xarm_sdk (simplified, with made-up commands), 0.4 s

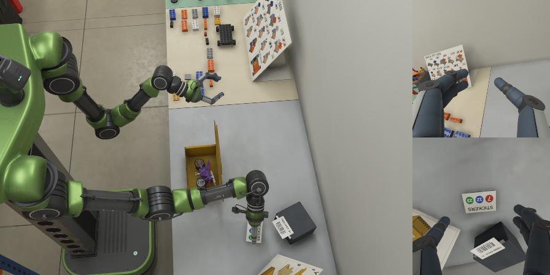R 723 -220 892, 8 -2 -100, 22 98 0, 114, tips 0 -66 146, 12 65 147, -12 65 147. L 626 293 1084, 90 31 -29, 18 -89 -42, 46, tips 0 32 145, 12 -31 146, -12 -31 146. Base. Camera 540 -682 2419, 1 49 -87, 100 -7 -3
right.set_servo_cartesian([723.5, -220.1, 892.1, 180.0, 4.9, 167.5])
right.set_gripper_position(769)
right.move_thumb(0.0, -66.2, 145.6)
right.move_index(11.5, 64.9, 146.8)
right.move_middle(-11.5, 65.0, 146.8)
left.set_servo_cartesian([626.0, 293.5, 1084.0, -124.4, -59.4, -40.4])
left.set_gripper_position(310)
left.move_thumb(0.0, 32.1, 145.2)
left.move_index(11.5, -31.1, 146.5)
left.move_middle(-11.5, -30.8, 146.4)
base.move(0.0, 0.0, 0.0)

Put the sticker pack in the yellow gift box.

right.set_servo_cartesian([725.2, -219.7, 837.8, 179.9, 5.0, 167.5])
right.set_gripper_position(771)
right.move_thumb(0.0, -65.8, 145.5)
right.move_index(11.5, 64.6, 146.7)
right.move_middle(-11.5, 64.6, 146.7)
left.set_servo_cartesian([626.2, 293.4, 1084.0, -124.5, -59.4, -40.3])
left.set_gripper_position(312)
left.move_thumb(0.0, 32.7, 145.1)
left.move_index(11.5, -30.9, 147.0)
left.move_middle(-11.5, -30.9, 146.8)
base.move(-0.1, -0.1, 0.0)
